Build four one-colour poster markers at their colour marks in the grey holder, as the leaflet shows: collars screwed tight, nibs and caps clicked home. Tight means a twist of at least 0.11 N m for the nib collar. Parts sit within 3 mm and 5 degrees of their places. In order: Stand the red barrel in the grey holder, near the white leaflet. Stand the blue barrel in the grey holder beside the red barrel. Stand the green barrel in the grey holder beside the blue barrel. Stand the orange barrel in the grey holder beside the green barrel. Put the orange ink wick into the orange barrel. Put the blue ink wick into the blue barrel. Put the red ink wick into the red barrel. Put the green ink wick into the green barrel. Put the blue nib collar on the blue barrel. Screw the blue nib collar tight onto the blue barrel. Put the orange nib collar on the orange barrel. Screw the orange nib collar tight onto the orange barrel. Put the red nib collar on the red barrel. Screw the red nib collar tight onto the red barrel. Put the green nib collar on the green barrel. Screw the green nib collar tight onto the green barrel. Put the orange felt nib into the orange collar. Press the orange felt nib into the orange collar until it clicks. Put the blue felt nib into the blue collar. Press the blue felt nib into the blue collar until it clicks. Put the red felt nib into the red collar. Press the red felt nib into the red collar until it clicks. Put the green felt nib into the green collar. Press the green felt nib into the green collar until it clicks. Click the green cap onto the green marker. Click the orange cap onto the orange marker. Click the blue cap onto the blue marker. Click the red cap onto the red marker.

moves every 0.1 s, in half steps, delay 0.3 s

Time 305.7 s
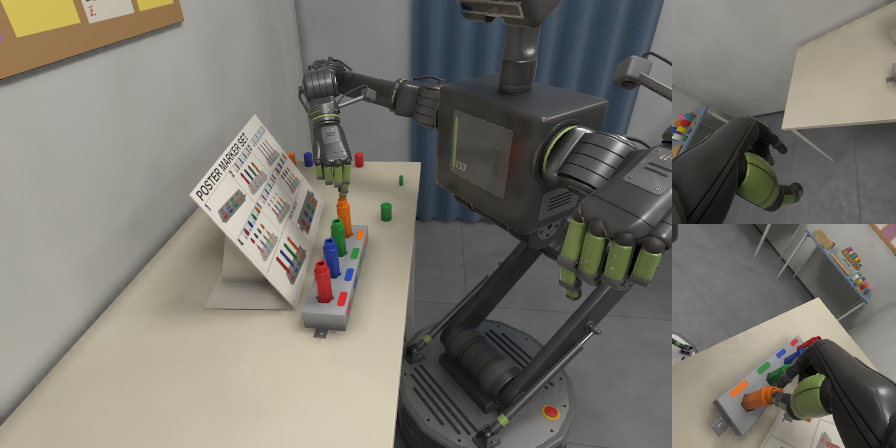C532 R492607461500600500516500401000t515538625i516558626m507544565r490542558l478541553e487572558 L557572336500600500593500536027t515483625i515425625m506456574r490459566l479461559e632577343

R500514500t500502500i500499500
R500510500t500499500i500501500
R500504503500502500500t500497500i500503500
R500500503t500495500i499505500
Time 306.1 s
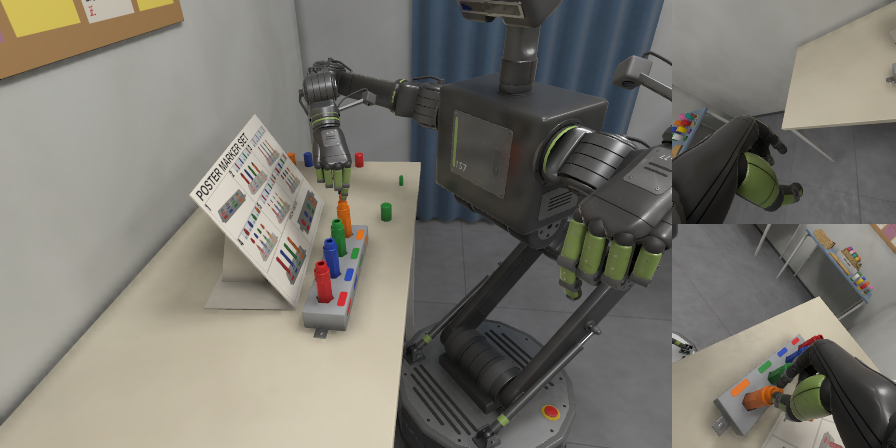C532 R492609461500600500516500401000t515537624i516557625m507545566r490542559l478540553e487572558 L557572337500600500593500536027t515483625i515425625m506456574r490459566l479461559e632577343

Rt500490500i499509500m500500502r500499503l501499502
R498494501500498500500t500494500i499505500m500501503r500498503l501499504
R500474503t501495500i500504500m499499506r500498504e502484499
R498454510500502500500r500499503l500500504
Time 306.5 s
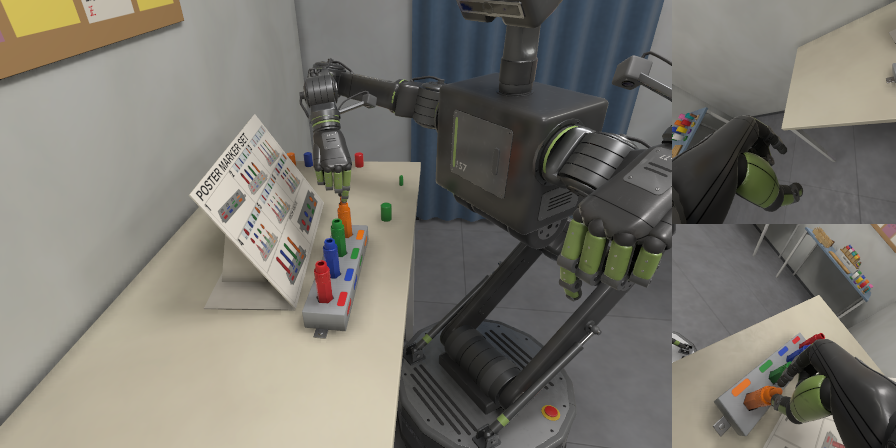C532 R492610461500600500515500401005t514533625i516561626m507545566r490542559l478540553e487573558 L557572337500600500593500536027t515483625i515425625m506456574r490459566l479461559e632577343

R489464543500512500500i500501500m500499504l500500502
R479486580500524500500t500499500m500500502r500500502l500500502
R472498601498528501500r500500502
R472502604500528500500m500500501
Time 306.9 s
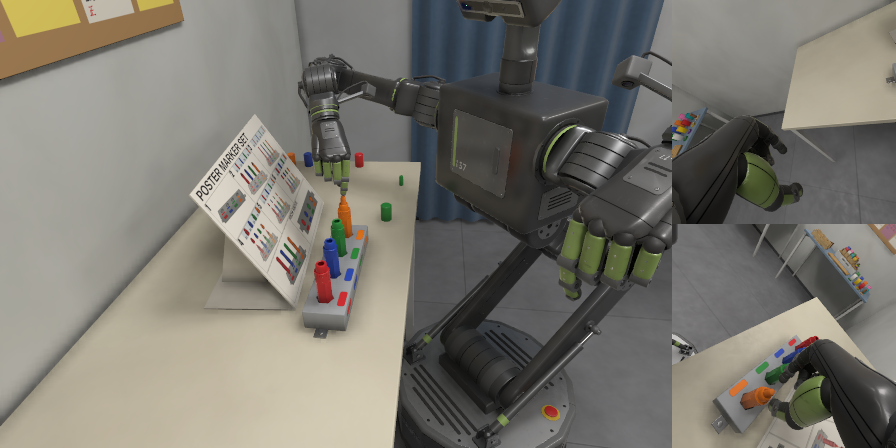C532 R491604465500600501512501401013t515527625i515567626m506544573r490540564l478539558e490571562 L557572336500600501593500536027t515483625i515425625m506456574r490459566l479461559e632577343

R472504601502528499500
R470506598501528502500
R469510597501530502500
R466512596502530499500
